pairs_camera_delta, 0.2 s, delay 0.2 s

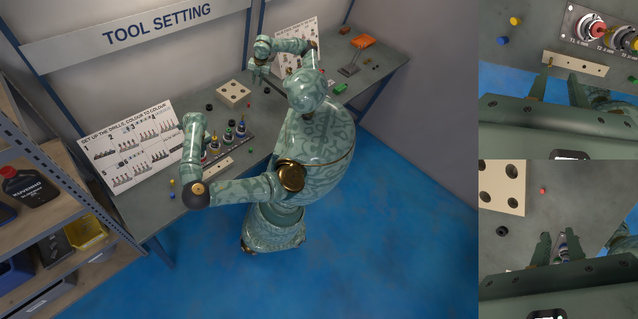R 94 -410 1275, -7 55 83, 95 30 -12, 26. L -180 -19 1057, -8 55 83, 75 -51 41, 34. Base. Camera 1069, 7 -55 -83

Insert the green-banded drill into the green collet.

R: position x=+0 y=+0 z=+0 rotation rx=+0.1 ry=+0.0 rz=+0.0 | L: position x=-1 y=+55 z=+32 rotation rx=-0.6 ry=+0.4 rz=-0.3 | base forward=+0 left=+0 turn_left=+0.0
